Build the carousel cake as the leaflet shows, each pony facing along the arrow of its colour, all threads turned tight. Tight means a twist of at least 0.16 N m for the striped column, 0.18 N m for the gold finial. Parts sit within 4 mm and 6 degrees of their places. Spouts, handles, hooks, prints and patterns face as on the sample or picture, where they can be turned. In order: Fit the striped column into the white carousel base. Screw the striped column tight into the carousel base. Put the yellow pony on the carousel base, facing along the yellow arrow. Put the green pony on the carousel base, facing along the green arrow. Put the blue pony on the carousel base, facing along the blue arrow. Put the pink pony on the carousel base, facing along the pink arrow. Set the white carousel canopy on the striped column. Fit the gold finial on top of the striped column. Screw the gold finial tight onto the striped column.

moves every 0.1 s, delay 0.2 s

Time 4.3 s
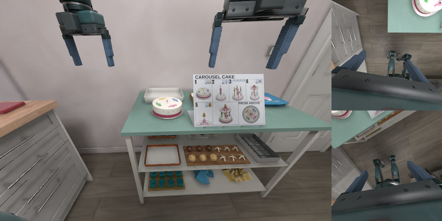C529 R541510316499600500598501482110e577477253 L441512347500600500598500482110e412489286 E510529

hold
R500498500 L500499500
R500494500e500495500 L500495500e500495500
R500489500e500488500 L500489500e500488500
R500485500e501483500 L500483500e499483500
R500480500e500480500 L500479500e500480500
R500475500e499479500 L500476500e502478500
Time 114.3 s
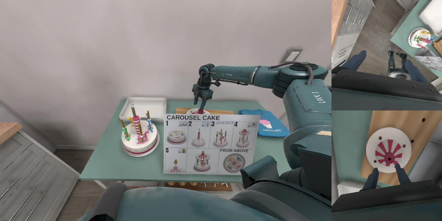C541 R552608381500600499545499411047e593537321 L386508299500600500593500538110e395485231 E478541

hold
hold
R502502500
R504506500
R506511499
R507516499
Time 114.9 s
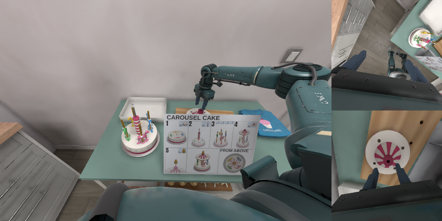C541 R554609381500600499545500410047e593537320 L386508299500600500593500538110e395485231 E478541

R505517499
R502517500
R500513500
R500509500500500500478
R500504500
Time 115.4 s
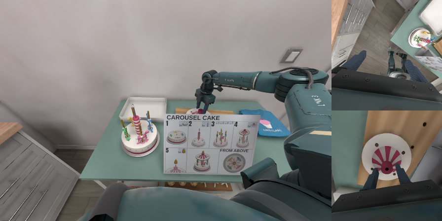C541 R556617381500600499545499410047e593540320 L386508299500600500593500538110e395485231 E478541

hold
hold
hold
hold
R500495500
R499489500
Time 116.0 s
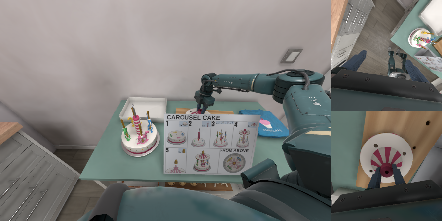C541 R556619381500600499544499410031e593541320 L386508299500600500593500538110e395485231 E478541

R496480498
R490471496500501499500e501485498
R480464492500502499500
R471460488500502500500
R463460485500503500500
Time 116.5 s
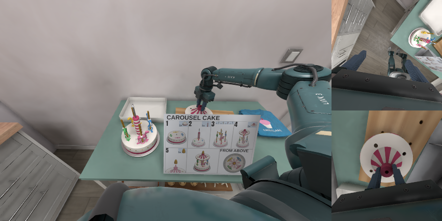C541 R551607379500600500543499410031e593535320 L386508299500600500593500538110e395485231 E478541

R458461483500504500500
R456461483500504500500
R456462483500504500500
R456462483500504500500e477479507
R456461482500504500500e473477507
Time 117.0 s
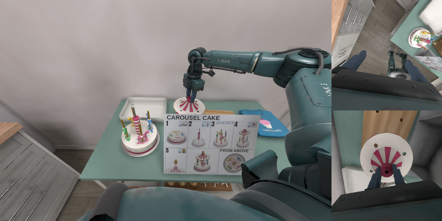C541 R529585371500600500537500407031e586527323 L386508299500600500593500538110e395485231 E478541

R456462482500504500500e471479506
R456462482500504500500e469480505
R456462483500504500500e467480503
R456463483500504500500e464480502
R455471482500504500500e463482500
